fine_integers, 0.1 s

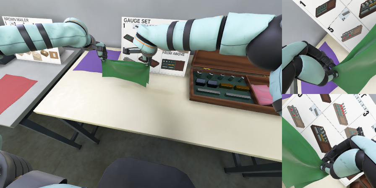R 581 84 160, 0 0 -100, 100 0 0, 0, tips 14 37 103, 18 47 105, 3 42 103. L 583 313 160, 0 0 -100, -100 0 0, 0, tips 14 -35 103, 18 -47 105, 4 -46 104. Base. Head 11 46. Camera 140 18 514, 58 14 -80, 20 -98 -3
58126,8369,16036,22203,22165,16,0,1420,3710,10284,1822,4694,10525,292,4247,10308,58287,31332,15966,-22202,22196,12,0,1358,-3492,10311,1797,-4681,10483,410,-4587,10428,0,0,0,2007,8005

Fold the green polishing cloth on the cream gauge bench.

58123,8398,16036,22199,22160,11,0,1731,6347,8753,1586,2556,9411,387,3606,9944,58289,31370,15963,-22211,22195,7,0,1690,-6238,8754,1607,-2667,9456,417,-3736,9994,1,-5881,13,2001,8004
